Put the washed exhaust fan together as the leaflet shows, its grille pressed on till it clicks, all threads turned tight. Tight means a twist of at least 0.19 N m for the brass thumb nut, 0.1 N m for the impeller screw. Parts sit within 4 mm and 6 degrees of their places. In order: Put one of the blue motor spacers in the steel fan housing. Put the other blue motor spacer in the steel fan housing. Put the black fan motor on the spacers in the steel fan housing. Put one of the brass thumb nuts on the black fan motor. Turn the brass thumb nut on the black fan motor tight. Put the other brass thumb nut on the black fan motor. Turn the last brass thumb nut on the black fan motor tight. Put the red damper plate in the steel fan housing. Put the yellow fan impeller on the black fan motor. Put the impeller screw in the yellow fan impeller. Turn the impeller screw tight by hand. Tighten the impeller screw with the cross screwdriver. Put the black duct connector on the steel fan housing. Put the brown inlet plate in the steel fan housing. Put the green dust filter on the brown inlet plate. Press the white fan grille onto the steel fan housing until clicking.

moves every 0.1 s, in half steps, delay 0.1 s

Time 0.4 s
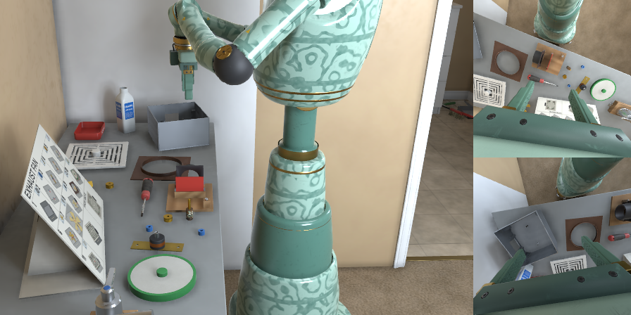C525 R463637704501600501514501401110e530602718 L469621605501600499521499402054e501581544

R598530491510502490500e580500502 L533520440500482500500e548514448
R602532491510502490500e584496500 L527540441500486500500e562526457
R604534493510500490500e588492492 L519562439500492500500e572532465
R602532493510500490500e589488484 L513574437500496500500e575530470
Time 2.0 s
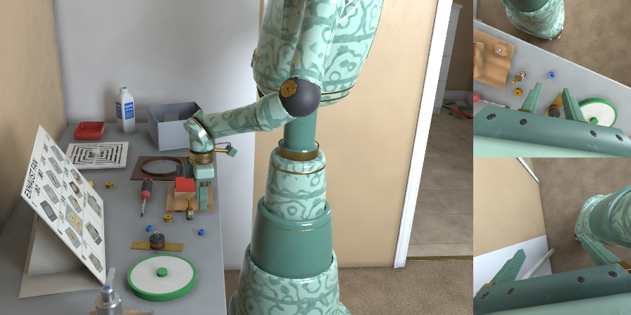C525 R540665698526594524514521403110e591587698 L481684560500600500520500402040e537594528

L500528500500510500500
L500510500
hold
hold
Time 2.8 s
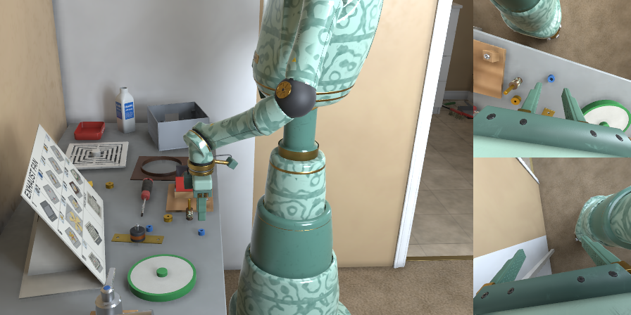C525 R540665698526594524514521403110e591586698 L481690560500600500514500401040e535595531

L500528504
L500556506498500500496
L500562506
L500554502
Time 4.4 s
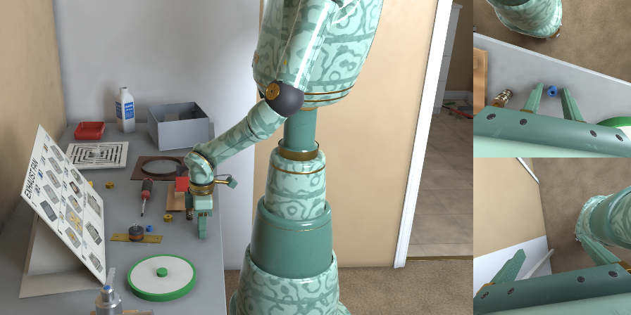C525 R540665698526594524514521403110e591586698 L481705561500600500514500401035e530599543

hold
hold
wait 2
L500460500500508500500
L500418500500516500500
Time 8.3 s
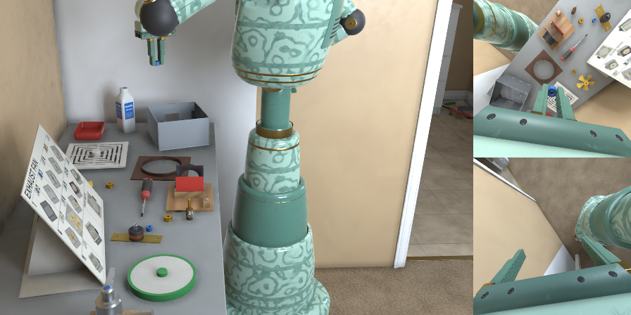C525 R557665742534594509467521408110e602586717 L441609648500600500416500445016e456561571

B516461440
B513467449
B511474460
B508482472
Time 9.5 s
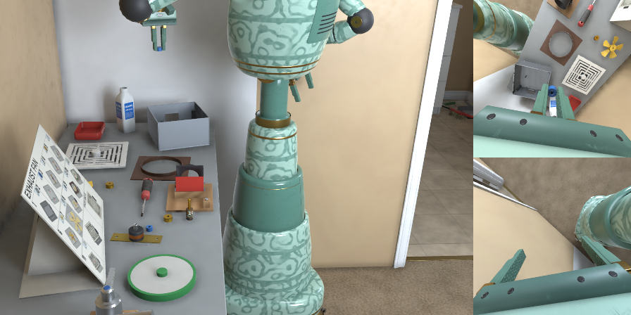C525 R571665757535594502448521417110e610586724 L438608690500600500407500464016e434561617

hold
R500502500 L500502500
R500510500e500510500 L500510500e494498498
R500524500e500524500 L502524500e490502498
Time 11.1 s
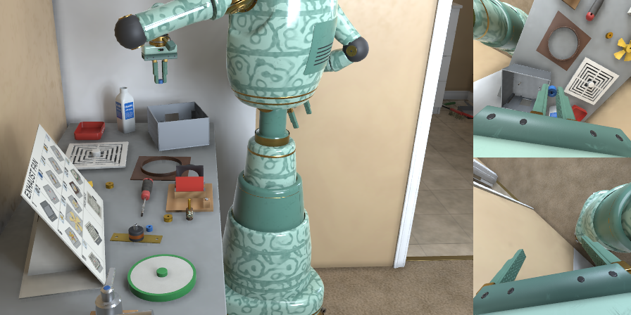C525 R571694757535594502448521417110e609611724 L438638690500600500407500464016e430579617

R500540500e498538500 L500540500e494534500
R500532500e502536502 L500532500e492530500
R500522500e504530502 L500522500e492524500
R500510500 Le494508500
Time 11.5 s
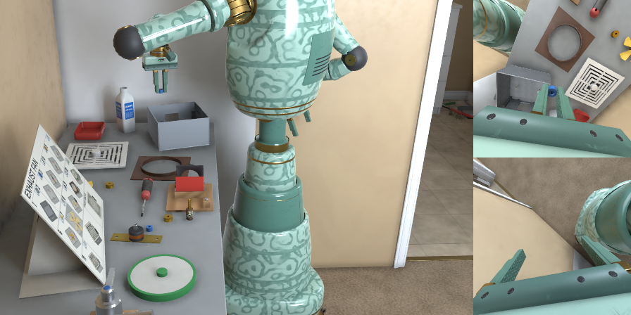C525 R571702757535594502448521417110e609620724 L438645690499600500407500464016e428586618

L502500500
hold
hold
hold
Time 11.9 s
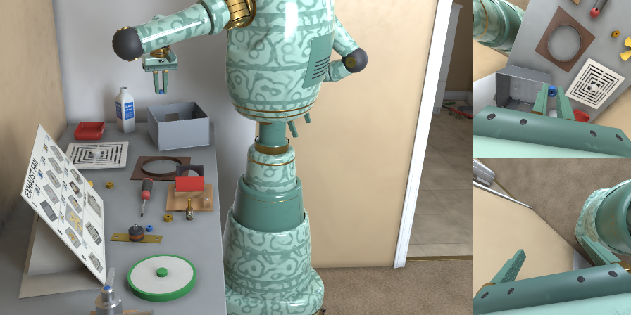C525 R571703757535594502448521417110e609621724 L438646690499600500407500464016e428587618

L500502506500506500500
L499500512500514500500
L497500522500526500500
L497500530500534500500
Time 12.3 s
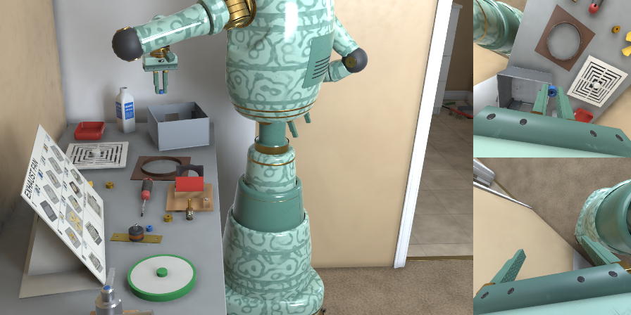C525 R571703757535594502448521417110e609621724 L437646691500600500404500471016e427588619

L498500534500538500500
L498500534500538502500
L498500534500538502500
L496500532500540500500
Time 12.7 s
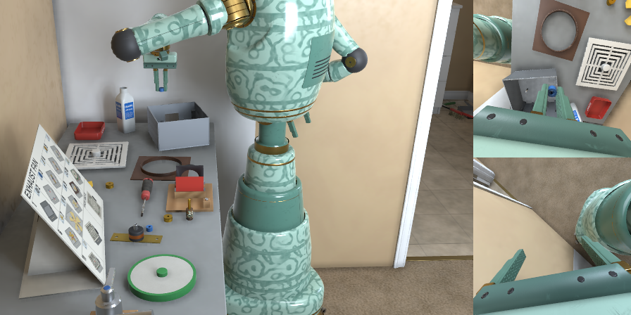C525 R571703757535594502448521417110e609621724 L437646699499600500400499499016e425590626

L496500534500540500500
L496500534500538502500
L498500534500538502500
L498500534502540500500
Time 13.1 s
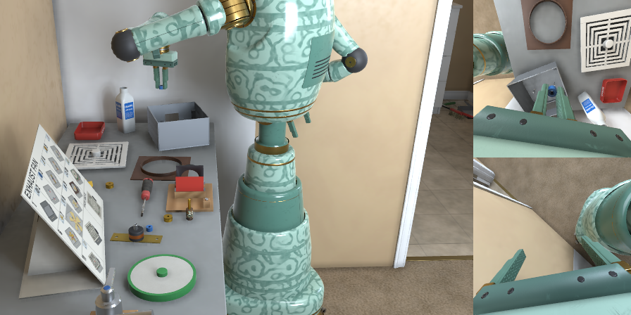C525 R571703757535594502448521417110e609621724 L436646706499600500404499528016e423592634

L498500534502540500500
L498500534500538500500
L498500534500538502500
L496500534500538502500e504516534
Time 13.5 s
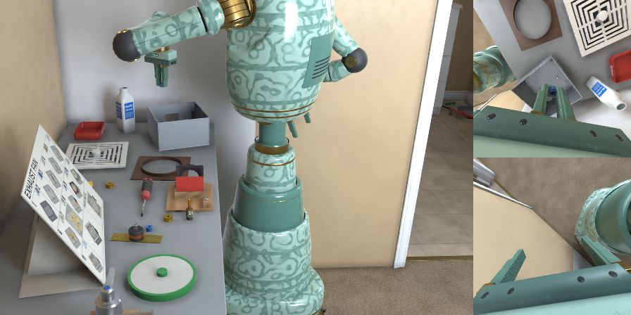C525 R571703757535594502448521417110e609621724 L435646713500600500416500555016e423594641

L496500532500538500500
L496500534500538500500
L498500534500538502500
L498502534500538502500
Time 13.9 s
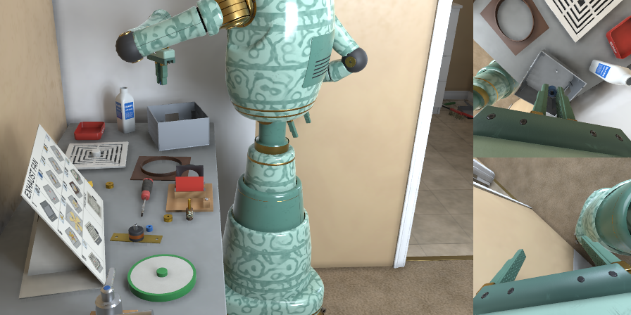C525 R571703757535594502448521417110e609621724 L435646721500600500435500576016e423596648

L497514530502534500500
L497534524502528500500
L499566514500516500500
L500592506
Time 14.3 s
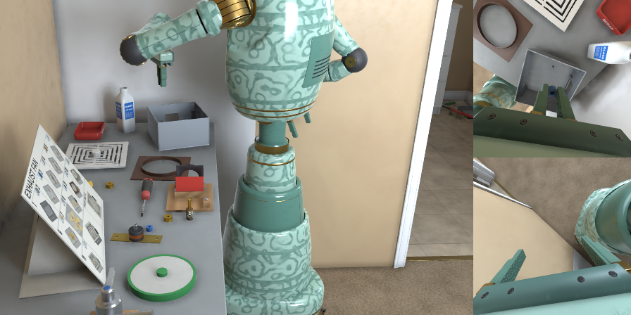C525 R571703757535594502448521417110e609621724 L434652727500600500455500589016e425600654

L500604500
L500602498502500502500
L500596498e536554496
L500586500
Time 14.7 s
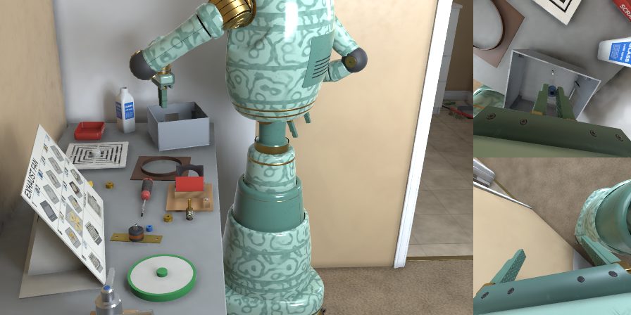C525 R571703757535594502448521417110e609621724 L434673727500600500456500590016e431612655

L500578500
L500568500
L500550500
L500530500
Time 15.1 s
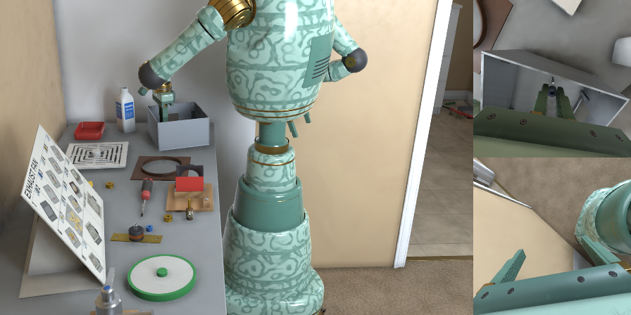C525 R571703757535594502448521417110e609621724 L434689727500600500456500590016e437620656

L500514500
hold
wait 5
L500502500
L500506500
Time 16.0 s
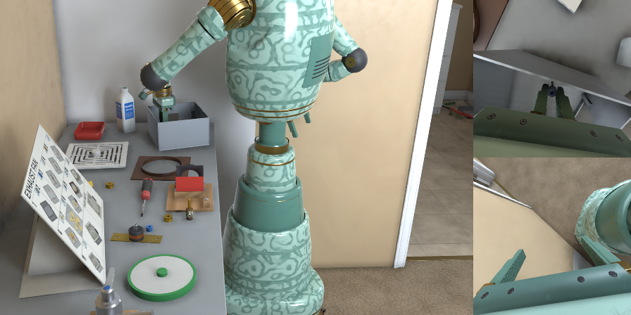C525 R571703757535594502448521417110e609621724 L434692727500600500456500590016e439621656

L498510500
L498512500
L500512502
L500510502
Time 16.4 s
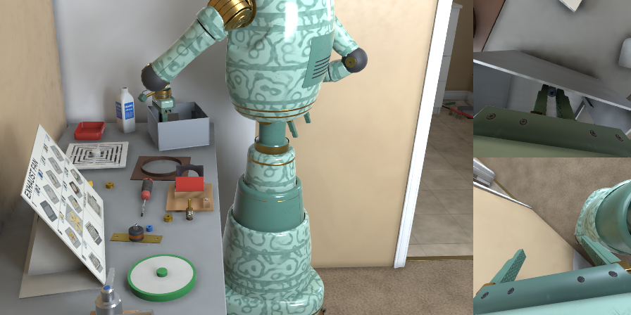C525 R571703757535594502448521417110e609621724 L434694727500600500456500590016e439622657

L500510500
L500510500
L502512500
L502512500
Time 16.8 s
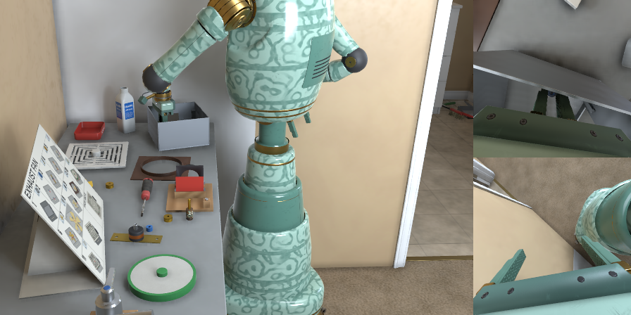C525 R571703757535594502448521417110e609621724 L434697727500600500456500590016e440622657

L500512500
L500510500
L500510498
L500510498
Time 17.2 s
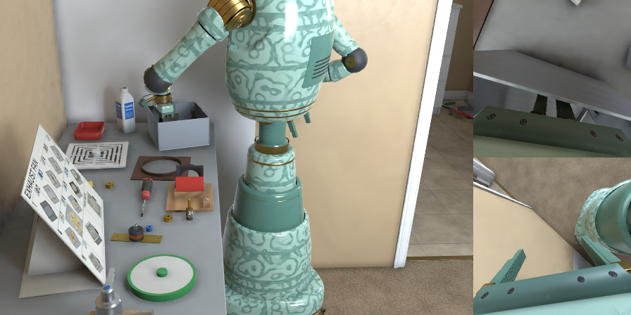C525 R571703757535594502448521417110e609621724 L434700727500600500456500590016e441623658

L500510500
L500512500
L500512500
L500510500
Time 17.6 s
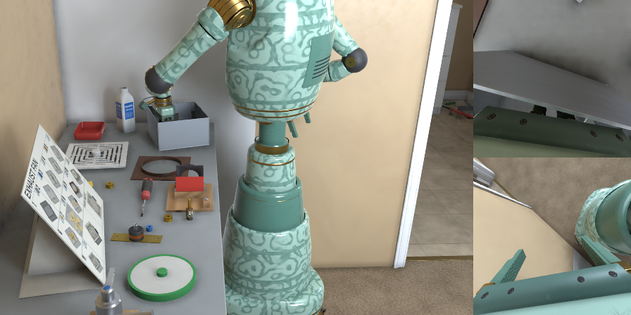C525 R571703757535594502448521417110e609621724 L434702727500600500456500590016e442624658

L500510502
L500510500
L500508500
L500506500
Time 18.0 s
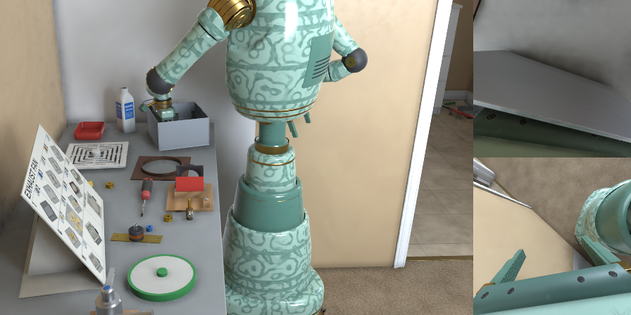C525 R571703757535594502448521417110e609621724 L434704727500600500456500590016e443625659

hold
L500500500
hold
hold
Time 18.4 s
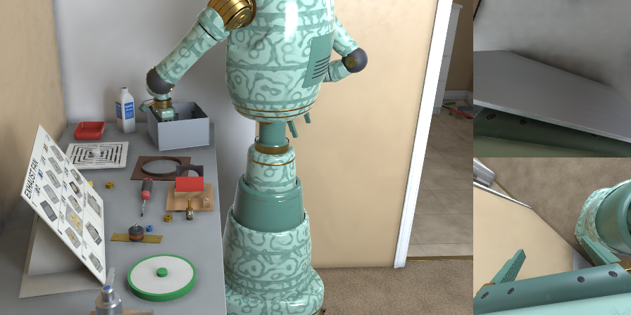C525 R571703757535594502448521417110e609621724 L434704727500600500456500590016e443625659

hold
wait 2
L500500500500500500510
hold
hold
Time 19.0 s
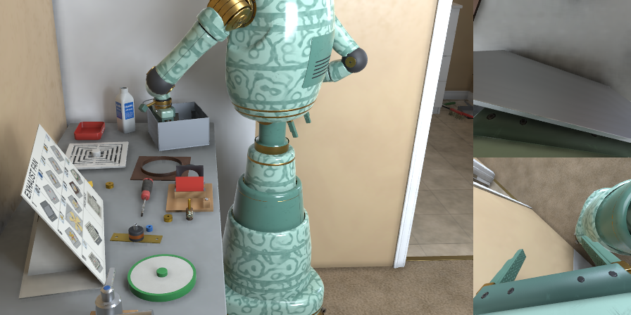C525 R571703757535594502448521417110e609621724 L434704727500600500456500590026e443625659

hold
hold
L502488500
L502472500
L500444498
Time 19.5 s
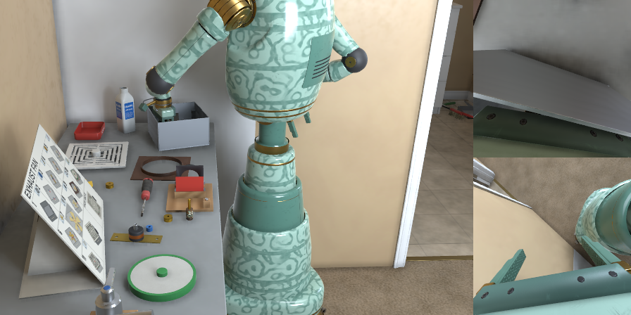C525 R571703757535594502448521417110e609621724 L434702727500600500456500590026e442625659

L500416500
L498400498
L500396496
L499410480500496500500
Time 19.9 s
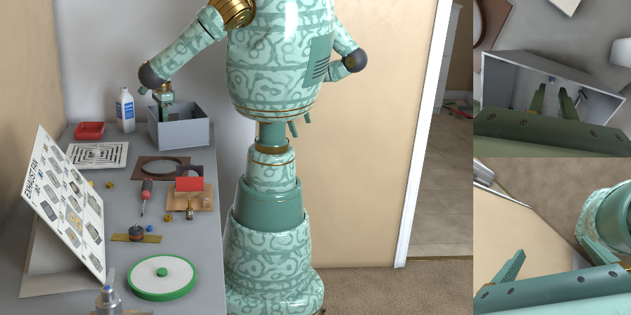C525 R571703757535594502448521417110e609621724 L434685727499600500456499590026e437620655

L494436454498492498500
L489464426498488498500
L486486407500484498503
L485498395500480498500
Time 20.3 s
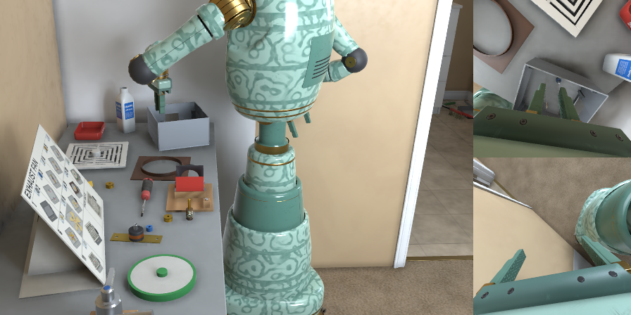C525 R571703757535594502448521417110e609621724 L432673716499600500450499587027e432613646

L483500393498480500500
L483500393498482500500
L483500395500482500500
L483500393500480498500
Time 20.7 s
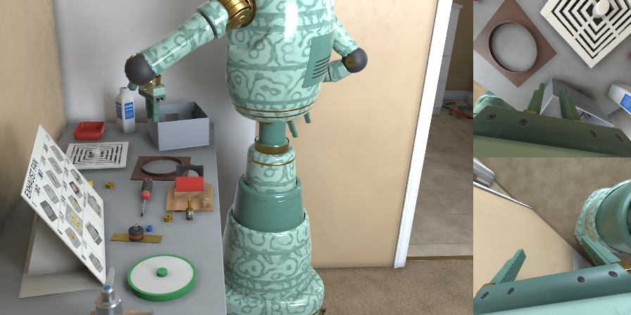C525 R571703757535594502448521417110e609621724 L428673693499600500438499579029e434607624

L483500393500480498503
L483500395500482500500
L483500395498482500500
L483500395498482500500
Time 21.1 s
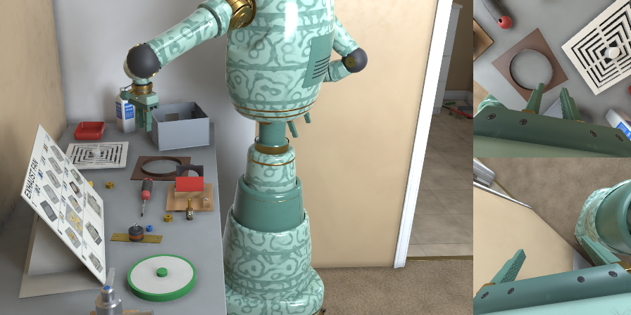C525 R571703757535594502448521417110e609621724 L424673667500600500426500568032e441592601

L483500395500482500503
L483500393500480500500
L483498395500480500500
L483498395500482500500
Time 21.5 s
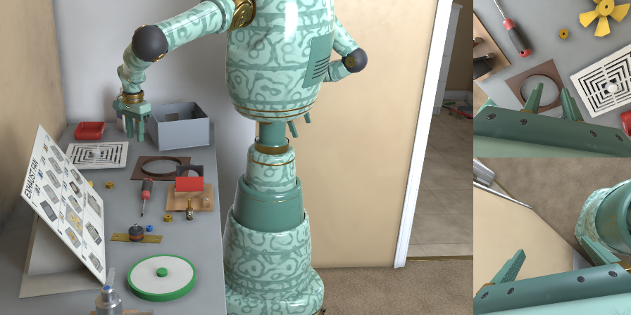C525 R571703757535594502448521417110e609621724 L421673647500600500418499558035e446581592

L483500393500482500500
L483502395500480498500
L483500395500480500503
L483500395498482500500
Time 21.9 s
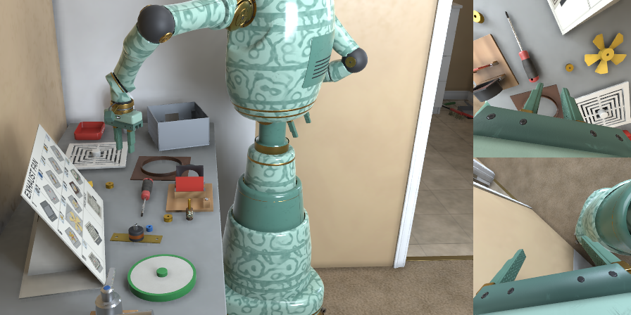C525 R571703757535594502448521417110e609621724 L417673624500600501411500545035e451567587

L483498393498482500504
L483500399500482500500
L484500407500482500500
L489500426498486500500
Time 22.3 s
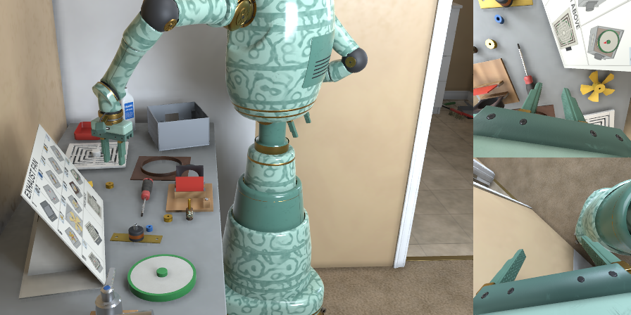C525 R571703757535594502448521417110e609621724 L413673599500600500405500531039e455560585

L494498452498492500500
L497498476500496500500
hold
L500500500
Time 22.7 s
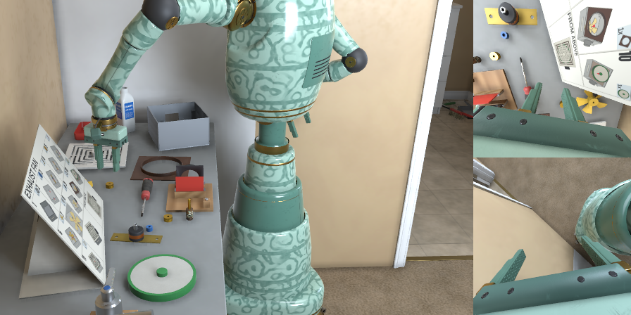C525 R571703757535594502448521417110e609621724 L412673593500600500404500527039e455559585

hold
hold
B500500506
B498500520
B497501538
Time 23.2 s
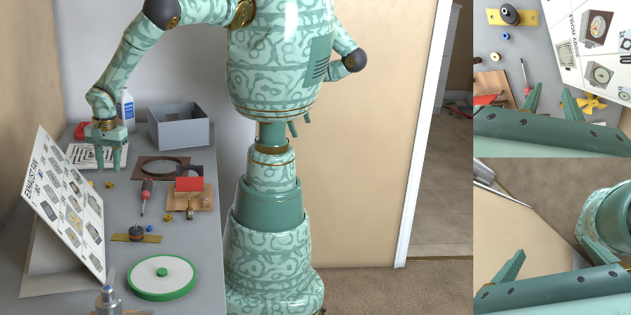C525 R570703758535594502449521416110e609621724 L413673591500600500404500526039e456559584

B496501552
L502500498 B495501559
B495501557
B497501546
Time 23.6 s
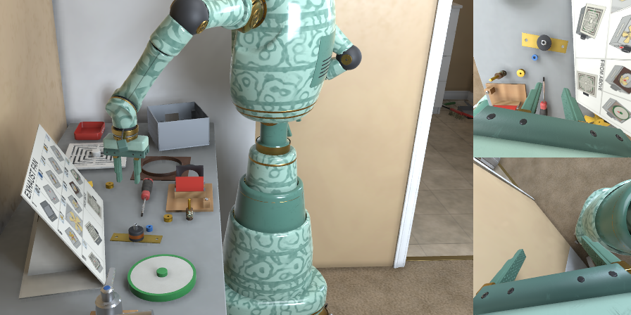C525 R562703761534594508463521410110e606621733 L433673572500600500401500511039e473559573

B498500530
hold
hold
hold
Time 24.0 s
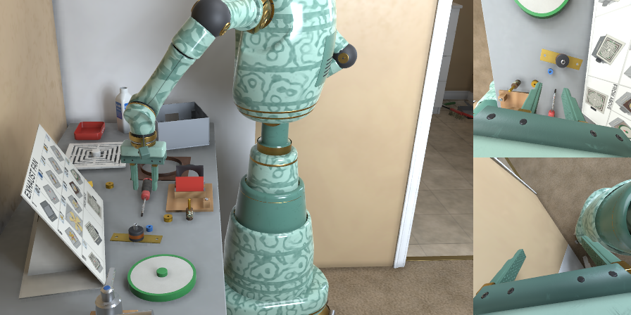C525 R558703762534594510470521407110e603621739 L443673564499600500400499504039e487559567

hold
hold
hold
L508522498
L514548495
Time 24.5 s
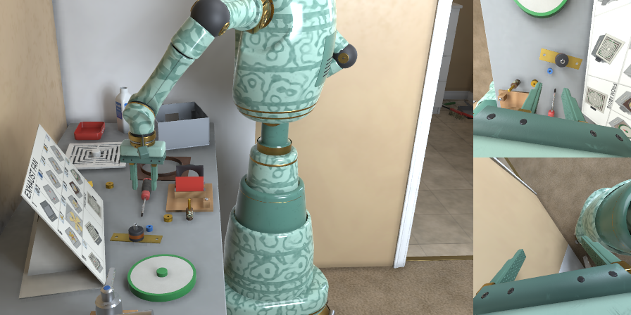C525 R558703762534594510470521407110e603621739 L443673564500600500400500504039e486559567

L510564496
L502568498
L500552500
L502534500
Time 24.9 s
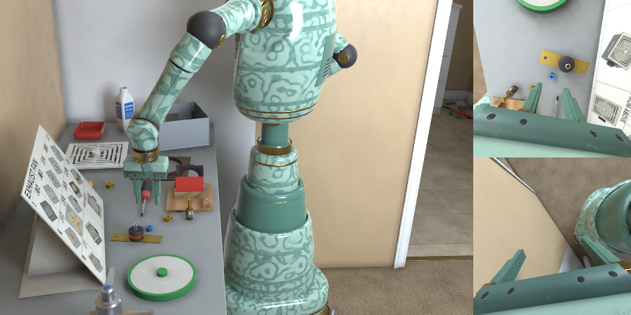C525 R558703762534594510470521407110e603621739 L444685564500600501400500504039e483569568

L502514498
L500504500
hold
hold
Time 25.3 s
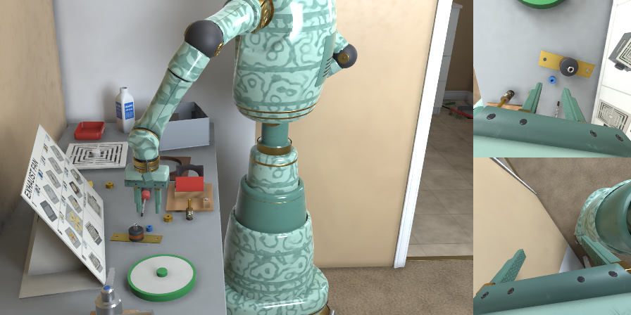C525 R558703762534594510470521407110e603621739 L445690564500600500400500504039e482573568

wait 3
L500508500
L500520500500500500497
L500538502
L500552502
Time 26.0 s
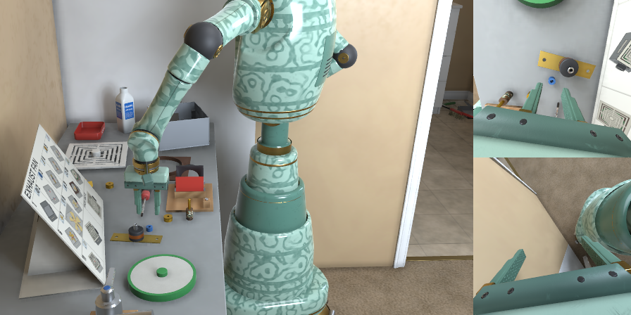C525 R558703762534594510470521407110e603621739 L444692564500600500400500504036e482575569

L500552502
L500544500
L500528500498498500500
L500516500
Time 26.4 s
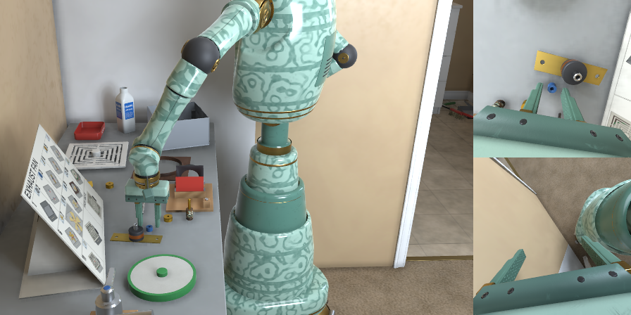C525 R558703762534594510470521407110e603621739 L444702564500600500400500504036e480584571

L500506500
hold
hold
L500498500500500500472
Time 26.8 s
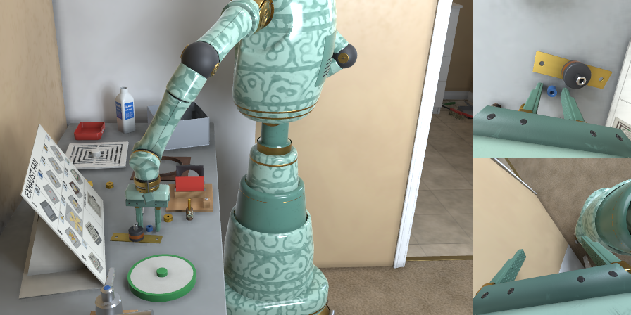C525 R558703762534594510470521407110e603621739 L445705564500600500400500503036e480586572

hold
hold
L500500500
hold
hold
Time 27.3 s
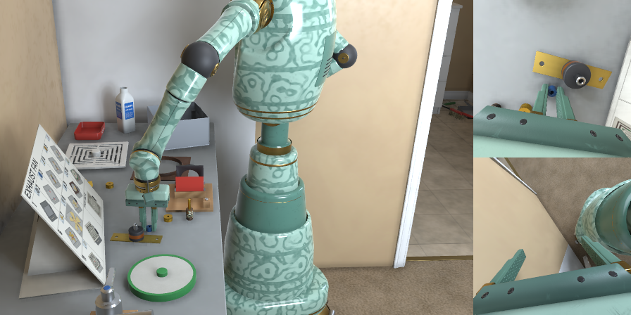C525 R558703762534594510470521407110e603621739 L444705564500600500400500503017e480586572

L490468508500496500500
L477434519500490500500
L457420532500482498500
L444422545502474498500
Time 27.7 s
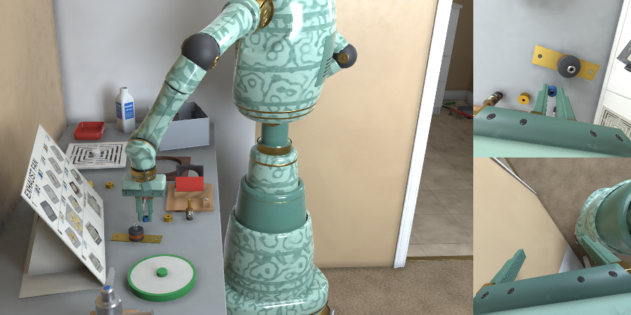C525 R558703762534594510470521407110e603621739 L440694568500600499400500496017e480579570

L436424549502472500500
L436424549500472500500
L438424549500470500500
L438426549502470500500
